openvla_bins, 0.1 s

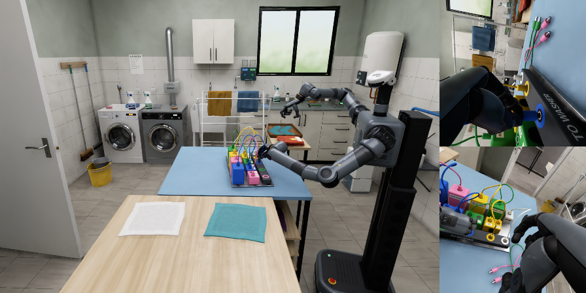R 469 -190 1720, -1 98 19, -96 -6 28, 31, tips 17 14 109, 27 79 110, 6 43 75, -13 41 67. L 271 69 1708, -63 55 55, -22 56 -80, 0, tips 16 -37 124, 24 -52 125, 6 -48 124, -13 -47 121. Base. Camera 736, 0 -94 -34

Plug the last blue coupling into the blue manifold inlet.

128 128 128 128 128 128 83 128 128 128 128 128 128 128 128 128 128 128 128 127 132 129 128 128 128 0 128 128 128 128 128 128 128 128 128 128 128 128 128 128 128
